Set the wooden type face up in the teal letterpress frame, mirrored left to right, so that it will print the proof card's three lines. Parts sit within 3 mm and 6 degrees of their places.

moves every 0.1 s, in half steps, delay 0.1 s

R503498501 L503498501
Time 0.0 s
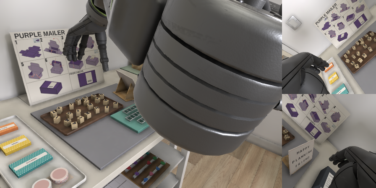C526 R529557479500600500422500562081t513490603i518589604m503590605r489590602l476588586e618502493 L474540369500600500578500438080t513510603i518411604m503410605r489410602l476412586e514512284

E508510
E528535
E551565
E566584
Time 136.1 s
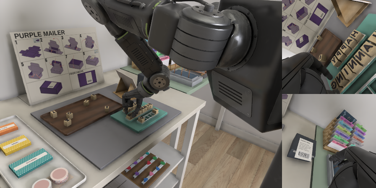C526 R564557489500600500463500593081t513490603i518589604m503590605r489590602l476588586e648503456 L499606425485597482578500437013t512479604i513443606m506463555r492465549l482465544e477508401

L438474554509500495500m500500503l500501503e473470465
L415482576512500492500m500500502e458488452
L399488591513500491500m500500502r500500502l500500501e444518440
L390492596515500489500r500500502l500500501e439546434
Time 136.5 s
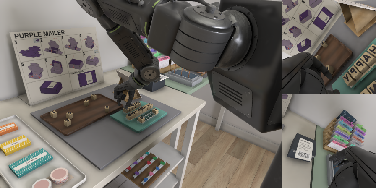C526 R564557489500600500463500593081t513490603i518589604m503590605r489590602l476588586e648503456 L492603432488598485578500437014t512479604i513442606m506464559r492466553l482467547e473503396

L386496597515500489500l500500501e445564437
L383498597515500489500m500499501l500500501e457572447
L383502597516500491500l500500501e468578459
Re496504501 L386508594516500491500e487574480
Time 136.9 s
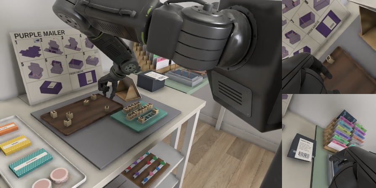C526 R564557489500600500463500593081t513490603i518589604m503590605r489590602l476588586e648503456 L472602451495600492578499437014t512479604i513442606m506464562r492466555l482467549e464511386

L403516578513500493500l501500501
L428520558512500495500
L458518534
hold
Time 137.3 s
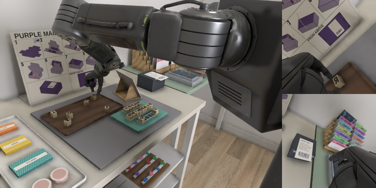C526 R564557489500600500463500593081t513490603i518589604m503590605r489590602l476588586e648503456 L459604462499600498578499437014t512479604i513442606m506463562r492466555l482467549e462521385

L494504505
hold
hold
hold
L501512499500502500500
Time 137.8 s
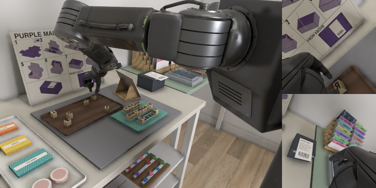C526 R564557489500600500463500593081t513490603i518589604m503590605r489590602l476588586e648503456 L456606465500600500578500437014t512479604i513442606m506463562r492466555l482467550e463523385

L501524499500504500500
L501530499
L501528499
L501518499
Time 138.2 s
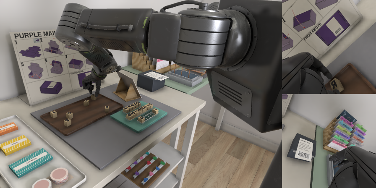C526 R564557489500600500463500593081t513490603i518589604m503590605r489590602l476588586e648503456 L456609465500600500577500436014t512479604i513442606m506463562r492466555l482467550e463524386

hold
hold
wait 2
Lt500496500i500506499
hold
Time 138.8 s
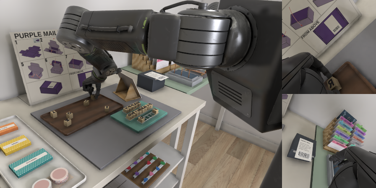C526 R564557489500600500463500593081t513490603i518589604m503590605r489590602l476588586e648503456 L456611465500600500577500436014t512479604i513442606m506463562r492466555l482467550e464526386

Lt500496500i500506500
Lt500501500i500501500
L503496497t501496499i501504499
Lt501491498i502508497m500500498r500500498l500500498
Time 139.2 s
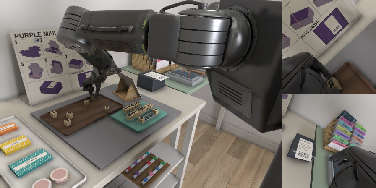C526 R564557489500600500463500593081t513490603i518589604m503590605r489590602l476588586e648503456 L456611465500600500577500436009t512477604i513446606m506463562r492466555l482467550e464526386

L501490499t501488497i502510497m500500497
L501482499r500500497
L500466497t501488497i501510497m500500497l500500498
L504454496t501489497r500500498
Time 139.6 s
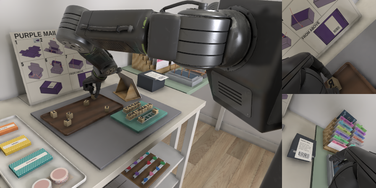C526 R564557489500600500463500593081t513490603i518589604m503590605r489590602l476588586e648503456 L456610465500600500576500436007t513475604i514447605m506463559r492466553l482467548e464525386

L520450489m500500497r500500498l501500498e492470491
Re497494500 L545452481i501511497r500500498l501499498e489468488
L579462462e492472488
L610472451m500500498r500500498l500500498e495482491
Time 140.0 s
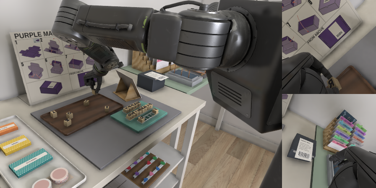C526 R564557489500600500463500593081t513490603i518589604m503590605r489590602l476588586e648503456 L459603464500600500576500436007t513475604i513447605m506463556r492466551l483466545e462521384

L630484440e500488503
L640492436
L643498434i502511496m500499498r500499498l500499499
L644498435499498499500e523508536
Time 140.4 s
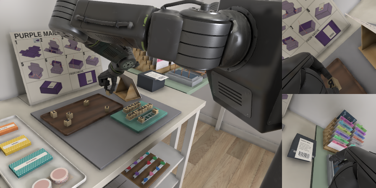C526 R564557489500600500463500593081t513490603i518589604m503590605r489590602l476588586e648502456 L477600456500600500577501436007t513475604i513447605m506463554r492466549l482466544e461518383

Re496496501 L644500435e537490558
Re497494500 L644500435e558470580
L644504435e577460595
L640508436r499499499e600450606
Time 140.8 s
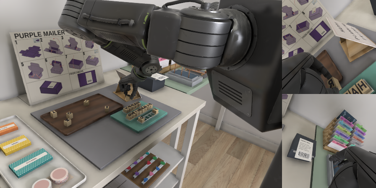C526 R564557489500600500463500593081t513490603i518589604m503590605r489590602l476588586e648502456 L500600446500600500577500436008t513475604i513448605m506462553r492465547l482465543e466518390

L615514445e600462593
L585518457e590474574
L552514471e558486545
L526508484
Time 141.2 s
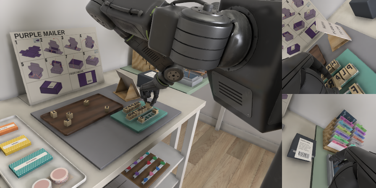C526 R565557489500600500463500593081t513490603i518589604m503590605r489590602l476588586e648501456 L519602437500600500577500436008t513475604i513448605m506462553r491464547l482465543e481511405

hold
hold
hold
hold
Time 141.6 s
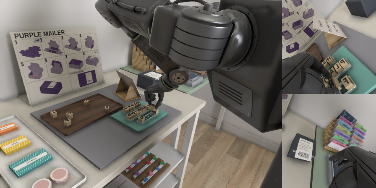C526 R564557489500600500463500593081t513490603i518589604m503590605r489590602l476588586e648501456 L522603435500600500577500436008t513475604i513448605m506462553r491464547l482465543e485511408

L501514499500498503500
L503528500498496504500e519518515
L503534500e525518518
L501528499e526508517
L500522497e519504512
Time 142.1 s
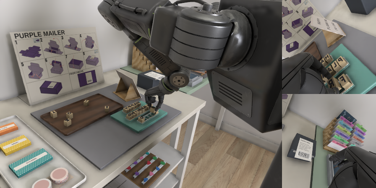C526 R564557489500600500463500593081t513490603i518589604m503590605r489590602l476588586e648501456 L523606436499600499578501437008t513475604i513448605m506462553r491464547l482465543e487513410

L500516497e512506508
L500512497
hold
hold
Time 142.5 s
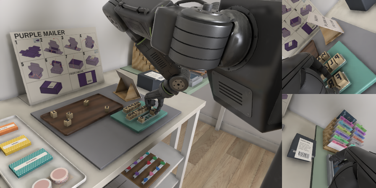C526 R565557489500600500463500593081t513490603i518589604m503590605r489590602l476588586e648501456 L523609436498600499578501438008t513475604i513448605m506462553r491464547l482465543e489514411

hold
Lt501492498i501508498
Lt500497499i500503499
L500498497t500501500i500499500
Lt500501500i500499500
L499496499t500502500i500498500
L499492499t500502500i500498500
